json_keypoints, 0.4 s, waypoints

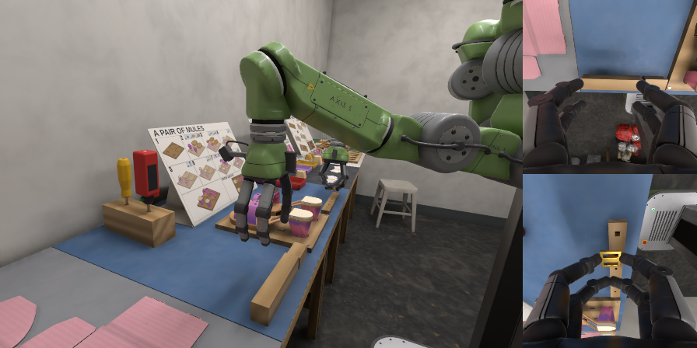R 447 -162 53, 0 27 -96, -100 0 0, 23, tips 18 -18 147, 18 21 147, -18 5 142, -18 -6 142. L 468 414 138, -3 0 -100, 1 -100 0, 75, tips 18 45 146, 18 -46 147, -18 -45 146, -18 45 146. Base. Camera 303 816 347, 39 -88 -26, -91 -41 4
{"right": {"points": [447.1, -195.0, 169.0, 468.5, -162.4, 53.5, 425.5, -162.5, 53.5], "thumb": [18.1, -17.9, 146.8], "index": [18.4, 21.1, 146.7], "middle": [-18.4, 5.3, 141.8], "ring": [-18.4, -6.1, 141.7]}, "left": {"points": [470.7, 414.4, 258.0, 467.9, 366.5, 138.1, 467.4, 461.6, 137.9], "thumb": [18.1, 45.3, 146.2], "index": [18.4, -45.9, 146.7], "middle": [-18.4, -44.8, 146.4], "ring": [-18.4, 45.4, 146.3]}, "base": [0.0, 0.0, 0.000]}

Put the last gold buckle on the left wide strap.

{"right": {"points": [506.9, -44.6, 202.0, 521.0, -11.7, 86.5, 492.8, -11.8, 86.5], "thumb": [18.1, 0.6, 139.4], "index": [18.4, -5.2, 135.2], "middle": [-18.4, -4.5, 136.5], "ring": [-18.4, 3.6, 137.2]}, "left": {"points": [470.9, 414.7, 257.8, 468.1, 367.0, 138.0, 467.6, 461.6, 137.7], "thumb": [18.1, 45.1, 146.2], "index": [18.4, -45.0, 146.7], "middle": [-18.4, -45.1, 146.4], "ring": [-18.4, 45.5, 146.3]}, "base": [-0.1, 0.0, 0.000]}
